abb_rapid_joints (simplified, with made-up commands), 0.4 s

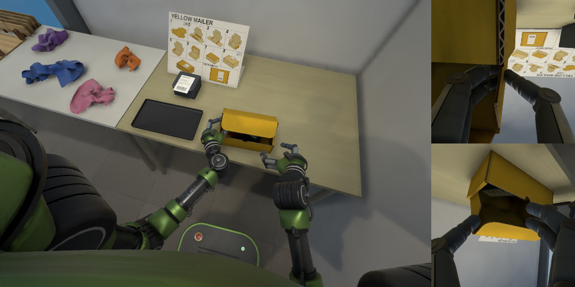R joints -20 -26 134 -43 -49 -84, 472 -119 152, 69 38 -62, -61 76 -22, 62, tips 0 -41 145, 12 39 147, -12 39 147. L joints -28 -8 98 -84 -60 -14, 595 108 106, 97 -13 -20, 15 99 8, 0, tips 0 7 144, 12 -8 147, -12 -6 145. Torso joints 558. Base. Camera 94 16 806, 47 12 -87, 24 -97 0
T_ROB_R: MoveAbsJ [-20.3,-26.1,133.6,-42.6,-48.6,-83.8], v10, fine, tool0;
T_ROB_R: g_MoveTo 62.2;
T_ROB_R: Set_thumb [0.0,-40.6,145.2];
T_ROB_R: Set_index [11.5,38.9,146.5];
T_ROB_R: Set_middle [-11.5,38.7,146.8];
T_ROB_L: MoveAbsJ [-28.0,-8.3,98.1,-83.5,-60.4,-13.9], v10, fine, tool0;
T_ROB_L: g_MoveTo 0.0;
T_ROB_L: Set_thumb [0.0,7.1,144.2];
T_ROB_L: Set_index [11.5,-7.7,146.5];
T_ROB_L: Set_middle [-11.5,-6.4,145.2];
Set_torso [558.1];
Set_base [0.0,0.0,0.0];

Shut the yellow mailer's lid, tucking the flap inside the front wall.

T_ROB_R: MoveAbsJ [-16.5,-1.2,134.2,-10.7,-80.5,-138.2], v400, fine, tool0;
T_ROB_R: Set_thumb [0.0,-41.0,145.2];
T_ROB_R: Set_index [11.5,38.9,146.8];
T_ROB_R: Set_middle [-11.5,38.7,146.7];
T_ROB_L: MoveAbsJ [-27.9,-8.1,97.8,-82.8,-60.5,-14.9], v10, fine, tool0;
T_ROB_L: Set_thumb [0.0,-10.4,135.3];
T_ROB_L: Set_index [11.5,16.3,131.5];
T_ROB_L: Set_middle [-11.5,2.6,142.2];
Set_base [-0.2,0.0,0.0];
